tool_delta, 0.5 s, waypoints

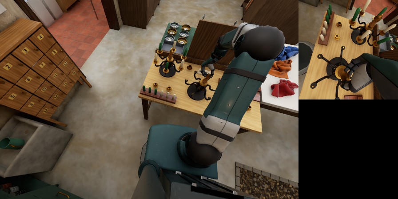R 410 651 499, 36 80 -48, -48 60 63, 26, tips 15 27 124, 24 69 125, 6 67 124. Base. Camera 886, 0 90 43, 100 0 0

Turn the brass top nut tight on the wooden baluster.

R496499501500580606485t502515496i499492498m500498500
